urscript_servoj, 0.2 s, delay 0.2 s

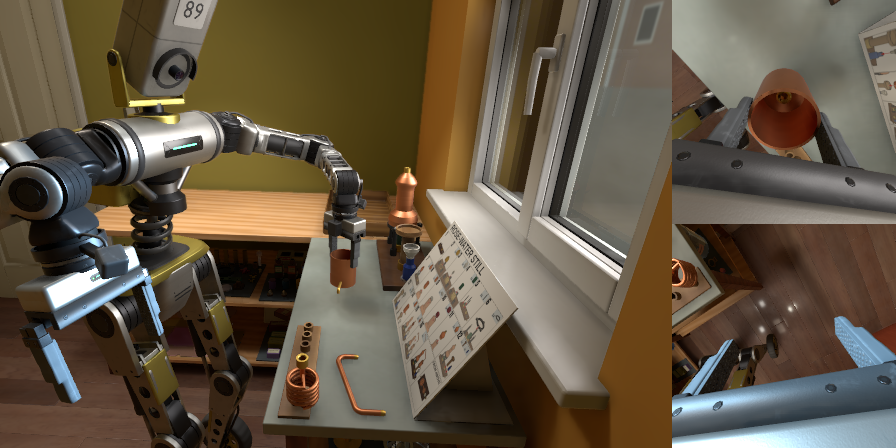R joints 137 102 -126 128 -96 94 -152, 324 -400 262, 20 0 -98, 0 -100 0, 110. L joints 69 51 -82 109 74 -86 120, 412 208 133, 0 0 -100, 89 -46 0, 70. Torso joints 466. Base. Camera 695 -657 579, -31 88 -36, 94 34 2
servoj([2.3905, 1.7793, -2.1921, 2.2283, -1.6715, 1.6358, -2.6610]) # right
rq_move(0) # right
servoj([1.1987, 0.8819, -1.4370, 1.8945, 1.2964, -1.4987, 2.0976]) # left
rq_move(94) # left
set_torso([0.466])
set_base([0.000, 0.000, 0.0000])

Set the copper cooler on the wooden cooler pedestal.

servoj([2.3920, 1.7783, -2.1899, 2.2283, -1.6692, 1.6387, -2.6603]) # right
servoj([1.3703, 0.8982, -1.3678, 1.7828, 1.4576, -1.6410, 2.0090]) # left
rq_move(117) # left
set_torso([0.465])
set_base([0.000, 0.000, -0.0001])
